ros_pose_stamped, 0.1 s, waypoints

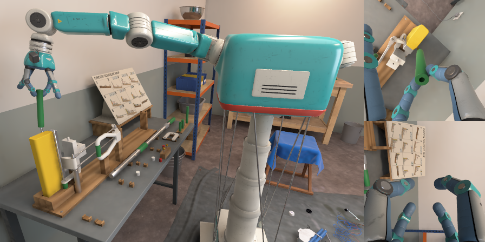R 308 125 376, 3 100 -3, 71 0 71, 42, tips 0 -28 123, 28 0 123, 0 28 123, -28 0 123. L -310 806 400, -23 10 -97, -93 28 25, 11, tips 0 12 123, 87 0 116, 0 -13 123, -89 0 115. Base. Camera -920 295 584, 93 7 -37, 9 -99 4
right_pose: {position: {x: 0.3080, y: 0.1247, z: 0.3755}, orientation: {x: -0.285, y: -0.657, z: -0.649, w: 0.258}}
right_gripper: {position: 0.0419}
right_thumb: {thumb_x: 0.0000, thumb_y: -0.0277, thumb_z: 0.1234}
right_index: {index_x: 0.0276, index_y: 0.0000, index_z: 0.1234}
right_middle: {middle_x: 0.0000, middle_y: 0.0277, middle_z: 0.1226}
right_ring: {ring_x: -0.0281, ring_y: 0.0000, ring_z: 0.1232}
left_pose: {position: {x: -0.3100, y: 0.8058, z: 0.3998}, orientation: {x: 0.590, y: -0.797, z: -0.110, w: 0.061}}
left_gripper: {position: 0.0114}
left_thumb: {thumb_x: 0.0000, thumb_y: 0.0120, thumb_z: 0.1233}
left_index: {index_x: 0.0866, index_y: 0.0000, index_z: 0.1161}
left_middle: {middle_x: 0.0000, middle_y: -0.0128, middle_z: 0.1229}
left_ring: {ring_x: -0.0890, ring_y: 0.0000, ring_z: 0.1147}
base: {forward: 0.0000, left: 0.0000, turn_left: 0.000}

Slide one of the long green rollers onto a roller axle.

right_pose: {position: {x: 0.3080, y: 0.1247, z: 0.3695}, orientation: {x: -0.286, y: -0.657, z: -0.647, w: 0.260}}
right_gripper: {position: 0.0421}
right_thumb: {thumb_x: 0.0000, thumb_y: -0.0275, thumb_z: 0.1227}
right_index: {index_x: 0.0274, index_y: 0.0000, index_z: 0.1234}
right_middle: {middle_x: 0.0000, middle_y: 0.0284, middle_z: 0.1227}
right_ring: {ring_x: -0.0283, ring_y: 0.0000, ring_z: 0.1233}
left_pose: {position: {x: -0.3100, y: 0.8058, z: 0.3938}, orientation: {x: 0.591, y: -0.798, z: -0.107, w: 0.056}}
left_gripper: {position: 0.0013}
left_thumb: {thumb_x: 0.0000, thumb_y: 0.0094, thumb_z: 0.1216}
left_index: {index_x: 0.0871, index_y: 0.0000, index_z: 0.1158}
left_middle: {middle_x: 0.0000, middle_y: -0.0082, middle_z: 0.1208}
left_ring: {ring_x: -0.0908, ring_y: 0.0000, ring_z: 0.1132}
base: {forward: -0.0003, left: -0.0002, turn_left: 0.000}
